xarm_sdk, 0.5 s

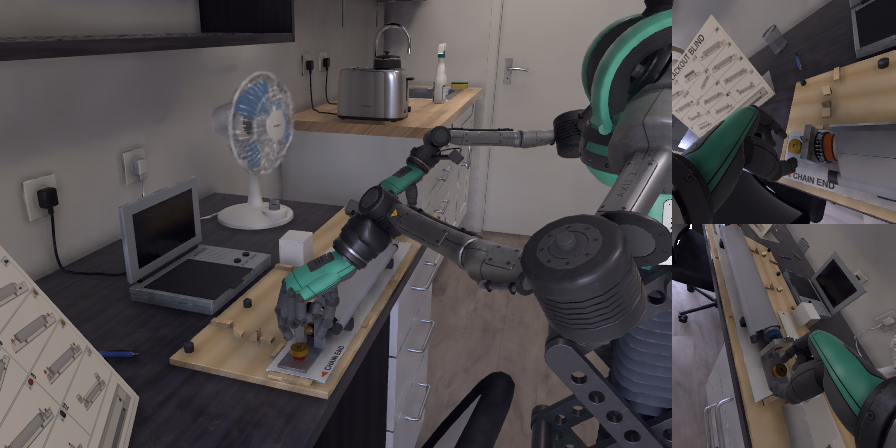R 489 -227 74, 3 6 -100, 68 74 6, 20, tips 15 22 125, 15 71 126, 7 44 74, -10 40 66, -21 39 60. L 495 300 72, 6 5 -100, -83 -55 -8, 21, tips 15 -22 124, 15 -72 125, 7 -44 74, -10 -40 66, -21 -39 59. Base. Camera 182 1004 511, 33 -89 -33, -94 -35 0
right.set_servo_cartesian([489.2, -226.6, 73.9, 176.6, -1.1, 137.5])
right.set_gripper_position(181)
right.move_thumb(14.8, 22.1, 124.8)
right.move_index(15.4, 71.4, 125.5)
right.move_middle(6.6, 43.7, 73.8)
right.move_ring(-10.0, 40.1, 65.8)
right.move_little(-21.4, 38.9, 59.8)
left.set_servo_cartesian([494.5, 299.5, 71.5, -175.5, 0.7, -56.3])
left.set_gripper_position(183)
left.move_thumb(15.2, -22.0, 124.2)
left.move_index(15.2, -71.7, 125.3)
left.move_middle(6.7, -43.6, 73.8)
left.move_ring(-10.1, -40.4, 65.6)
left.move_little(-21.4, -39.4, 59.3)
base.move(0.0, 0.0, 0.0)

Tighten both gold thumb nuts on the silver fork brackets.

right.set_servo_cartesian([503.9, -225.1, 67.4, 174.8, -0.9, 159.9])
right.set_gripper_position(179)
right.move_thumb(14.9, 22.1, 124.8)
right.move_index(15.4, 71.3, 125.5)
right.move_middle(6.6, 43.8, 73.9)
right.move_ring(-10.1, 40.1, 66.0)
right.move_little(-21.2, 38.9, 59.8)
left.set_servo_cartesian([499.0, 300.5, 67.6, -174.9, 0.6, -50.4])
left.set_gripper_position(184)
left.move_thumb(14.8, -22.1, 124.2)
left.move_index(15.2, -71.5, 125.3)
left.move_middle(6.7, -43.5, 73.2)
left.move_ring(-10.2, -40.3, 65.6)
left.move_little(-21.0, -39.4, 59.4)
